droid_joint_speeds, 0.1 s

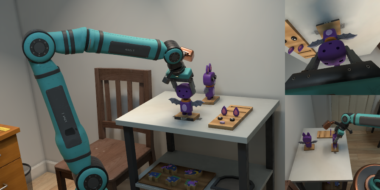R joints 51 -16 122 21 54 -48, 422 -351 136, 44 -10 -89, 22 98 0, 75. Camera -1239 -808 642, 89 36 -28, 35 -93 -10

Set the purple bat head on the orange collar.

[0.00, 0.01, 0.03, 0.01, -0.04, -0.02, 0.41]
